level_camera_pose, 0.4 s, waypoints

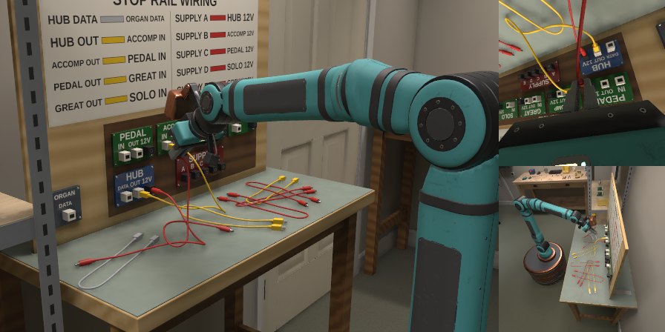R -164 334 1305, -52 63 58, -75 0 -66, 10. Base. Camera 1374, 0 27 96, 100 -1 0
R459584576448563558425500434010 B500500500

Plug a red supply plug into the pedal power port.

R453584582438562548439500421000
